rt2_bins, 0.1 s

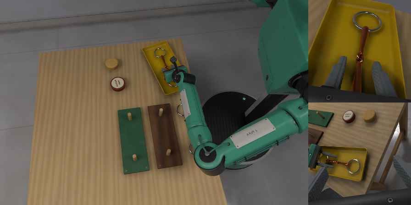R 609 -367 1040, 36 66 -66, 68 -67 -29, 110. L 541 -96 800, 32 -73 -60, -92 -40 -1, 43. Camera 625 586 1769, -1 -44 -90, -100 -2 2

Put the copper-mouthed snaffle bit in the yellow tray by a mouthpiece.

0 128 128 128 128 128 128 0 126 133 142 127 128 128 94
